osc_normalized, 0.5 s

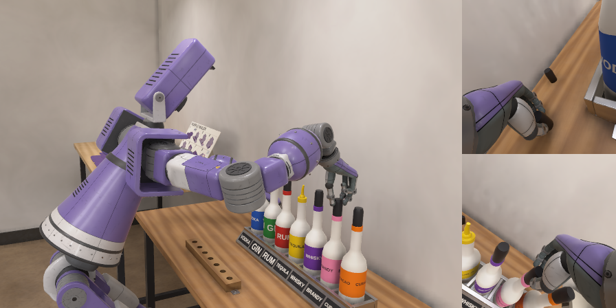R 525 -394 314, 0 0 -100, 100 1 0, 22, tips 15 28 125, 24 65 126, 6 65 126, -10 41 66. L 649 148 39, 0 0 -100, -86 51 0, 18, tips 15 -29 124, 24 -62 125, 6 -62 126, -10 -43 56. Base. Camera -275 -1292 703, 44 87 -22, 89 -45 2

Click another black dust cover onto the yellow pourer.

[0.000, -0.001, 0.010, 0.000, 0.000, 0.000, 0.90, 0.005, 0.097, -0.021, -0.003, -0.024, -0.018, 0.001, -0.048, -0.018, 0.000, 0.000, -0.030, 0.000, 0.000, 0.000, 0.000, 0.000, 0.000, 0.93, 0.000, 0.000, 0.000, 0.000, 0.000, 0.000, 0.000, 0.000, 0.000, 0.000, 0.000, 0.000, 0.000, 0.000, 0.000]
